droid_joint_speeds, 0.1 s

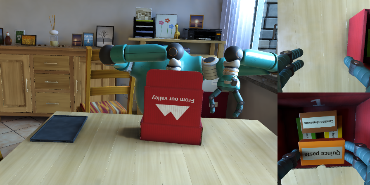R joints 131 36 -73 87 -84 95 -11, 515 40 102, 8 -1 -100, 2 -100 1, 76, tips 0 -50 146, 12 44 147, -12 44 147. L joints 103 91 -51 122 -85 86 -30, 497 257 107, 26 -9 -96, 2 -99 10, 74, tips 0 46 145, 12 -45 146, -12 -45 146. Torso joints 310. Base. Camera 1553 61 422, -96 -14 -24, -15 99 3

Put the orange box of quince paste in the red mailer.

[-0.18, -0.08, -0.11, 0.03, -0.18, -0.19, -0.03, 0.51, 0.000, 0.000, 0.000, 0.000, 0.000, 0.000, 0.000, 0.000, 0.000, -0.01, 0.01, 0.00, 0.00, 0.00, -0.01, -0.01, 0.41, 0.000, 0.000, 0.000, 0.000, 0.000, 0.000, 0.000, 0.000, 0.000, 0.000, 0.000, 0.000, 0.00]
